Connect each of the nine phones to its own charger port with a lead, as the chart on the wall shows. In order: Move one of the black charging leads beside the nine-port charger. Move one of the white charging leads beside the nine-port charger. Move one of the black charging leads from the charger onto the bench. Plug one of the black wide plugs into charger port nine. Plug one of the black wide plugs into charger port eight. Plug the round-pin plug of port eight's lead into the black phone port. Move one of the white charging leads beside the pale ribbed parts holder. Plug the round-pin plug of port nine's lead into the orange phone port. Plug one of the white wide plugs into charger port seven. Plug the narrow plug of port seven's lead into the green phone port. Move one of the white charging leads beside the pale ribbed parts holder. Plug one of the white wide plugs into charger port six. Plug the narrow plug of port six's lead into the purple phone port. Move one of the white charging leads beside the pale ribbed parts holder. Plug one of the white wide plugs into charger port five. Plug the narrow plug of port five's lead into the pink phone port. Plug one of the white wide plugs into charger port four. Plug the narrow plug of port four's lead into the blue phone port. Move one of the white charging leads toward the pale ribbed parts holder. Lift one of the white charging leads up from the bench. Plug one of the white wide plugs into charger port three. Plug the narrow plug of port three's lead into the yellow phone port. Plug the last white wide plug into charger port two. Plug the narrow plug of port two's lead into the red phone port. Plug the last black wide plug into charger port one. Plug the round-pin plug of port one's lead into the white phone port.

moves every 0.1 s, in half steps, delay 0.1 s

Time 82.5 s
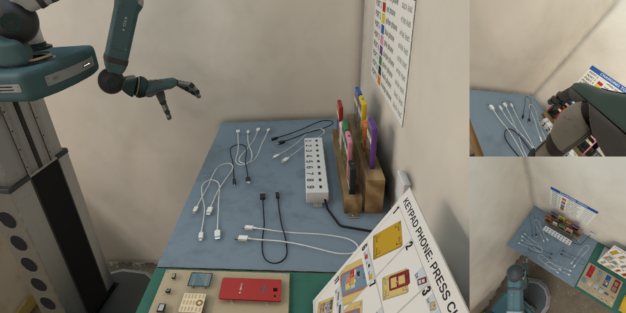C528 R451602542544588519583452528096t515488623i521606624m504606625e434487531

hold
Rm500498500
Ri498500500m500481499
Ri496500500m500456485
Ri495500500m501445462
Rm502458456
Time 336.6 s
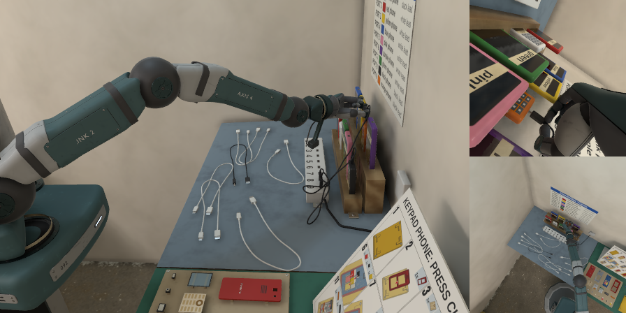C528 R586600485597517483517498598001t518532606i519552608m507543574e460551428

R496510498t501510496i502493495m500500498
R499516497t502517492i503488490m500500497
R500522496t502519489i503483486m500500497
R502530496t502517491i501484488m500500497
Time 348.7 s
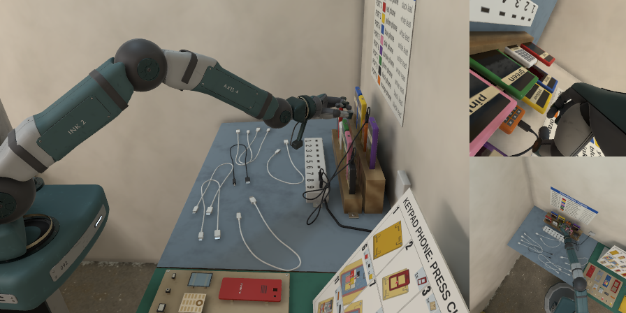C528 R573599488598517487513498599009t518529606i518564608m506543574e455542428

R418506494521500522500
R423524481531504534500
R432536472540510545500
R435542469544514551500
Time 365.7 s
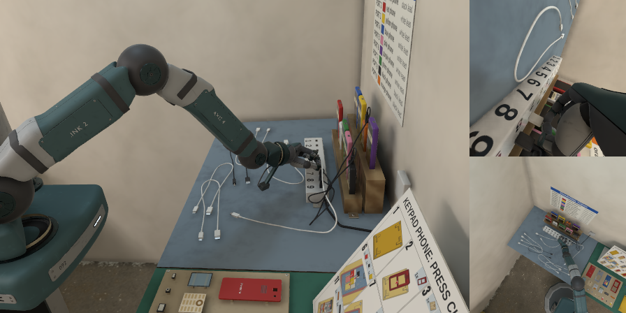C528 R553637483590542487515499599000t516538607i519552608m506545563e455545431

R500524494
R500508496t503514491i503487491m500500502
R500494500t502504497i500499497m500499504
R500492500t501496499i499507499m500497508
R498490499t502495500i499509500m500499509
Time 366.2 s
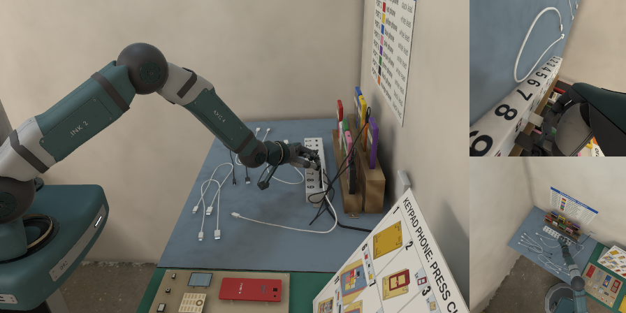C528 R553637483589544487515500599000t516538607i519552608m506545565e454544431

R484490502500498500500t501494501i499509501
R467488506500496500500t500497501i499504501
R451482508500494500500m500500502
R439480505502494501500i500499500
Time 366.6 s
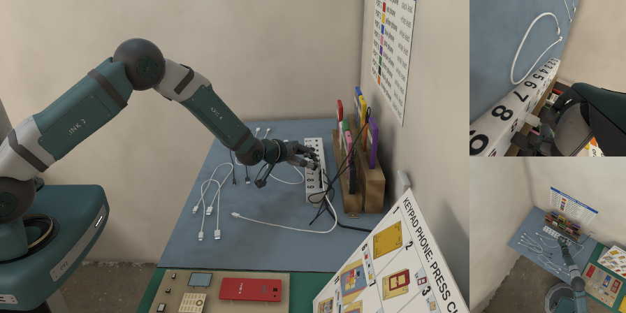C528 R550635484589543488514500599004t518533606i518562608m507544573e453541431

R431486493506500511500
R425494478512506522500
R424504458520516536500
R426514444524524547500
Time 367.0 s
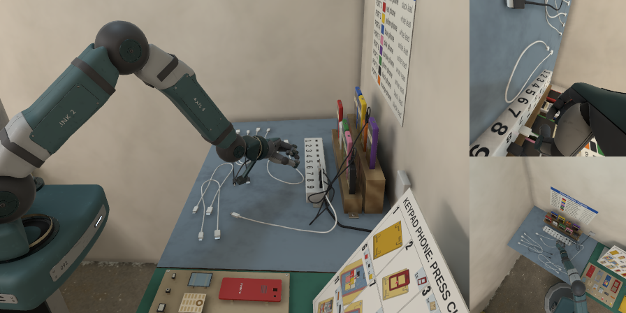C528 R535632483586550490513496599004t518533607i518561608m507543574e446532430

R427518435526532552500
R427520435526536552500
R427520435527538550500
R427520435525540549500
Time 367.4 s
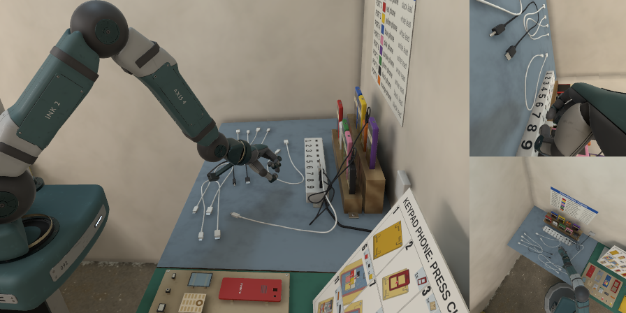C528 R519637471562577487535487593004t517533607i518561608m507543574e440522424

R427520435523542549500
R427520435522544546500
R430518439519544543500
R435518443516544539500
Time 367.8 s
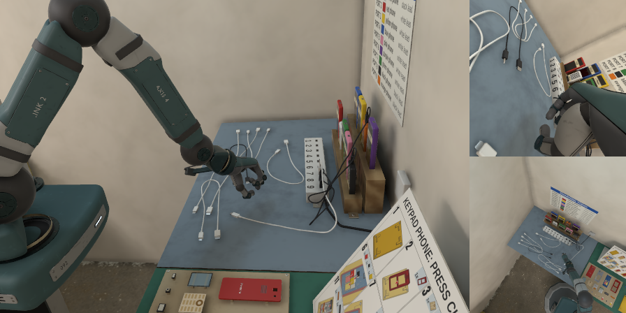C528 R502641458530595489564488576004t517533607i518561608m507543574e436516419

R448514453515538532500
R461510464510530523500
R479506478505516513500
hold
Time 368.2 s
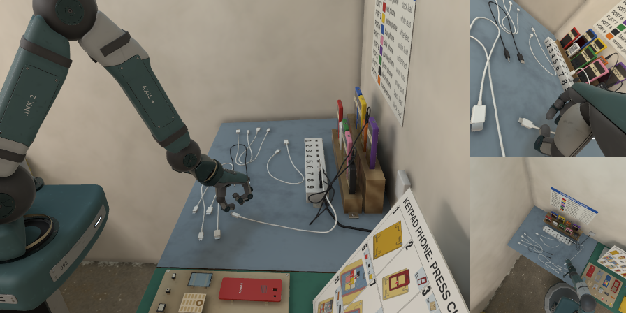C528 R490644449505600495583498555004t517533607i518561608m507543574e433512415

R501500498
hold
R502502501t500494500i499506500
R508514506
R515528511
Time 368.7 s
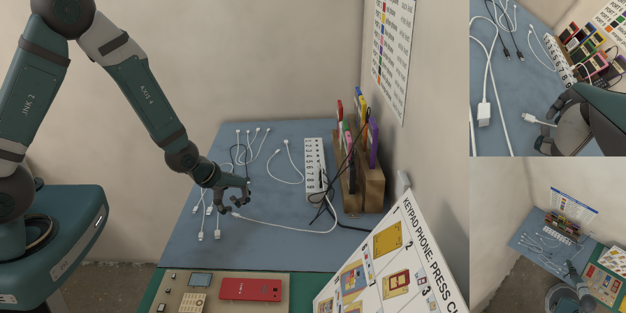C528 R489645448503600496585499553006t517532607i518562608m507543574e433512414

R518532509
R512528507
R506522502
R502520501
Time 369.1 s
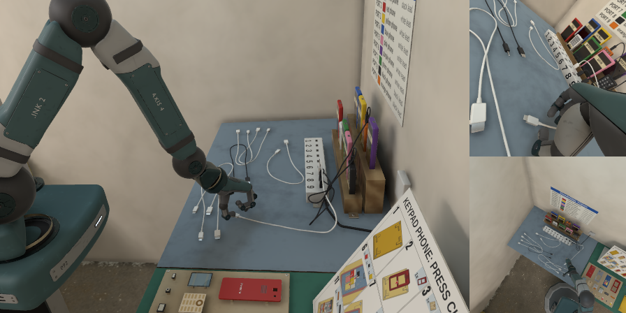C528 R492651450503600496585500553013t518527607i517567608m507543574e438517417

R502518501
R500518500
R500510500
hold
